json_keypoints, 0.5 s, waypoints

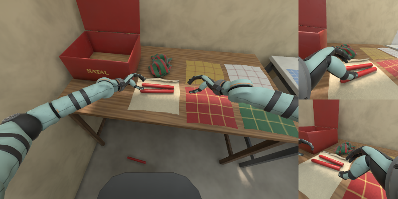R 541 -202 928, 13 69 -71, 99 -5 13, 42, tips 12 12 104, 18 66 105, 3 67 105. L 594 35 895, 3 -83 -56, -99 7 -15, 42, tips 12 -12 104, 17 -67 105, 3 -67 105. Base. Head 0 46. Camera 138 0 1362, 60 0 -80, 0 -100 0
{"right": {"points": [524.8, -284.3, 1014.2, 510.2, -200.3, 924.3, 571.4, -203.5, 932.6], "thumb": [12.4, 12.2, 104.2], "index": [17.5, 66.4, 105.1], "middle": [3.4, 66.8, 104.9]}, "left": {"points": [591.3, 134.9, 962.5, 563.7, 37.6, 890.7, 625.2, 33.2, 900.2], "thumb": [12.2, -11.7, 104.3], "index": [17.4, -66.6, 105.3], "middle": [3.4, -66.8, 105.0]}, "base": [0.0, 0.0, 0.000], "head": [0.001, 0.799]}

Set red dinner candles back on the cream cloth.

{"right": {"points": [524.5, -284.9, 1014.3, 509.6, -200.8, 924.3, 571.4, -204.1, 932.7], "thumb": [12.6, 11.6, 103.8], "index": [17.5, 66.3, 105.1], "middle": [3.4, 66.9, 104.9]}, "left": {"points": [604.9, 121.4, 907.9, 584.1, 22.5, 836.2, 645.3, 22.0, 845.8], "thumb": [12.2, -11.8, 104.3]}, "base": [0.0, 0.1, 0.000]}
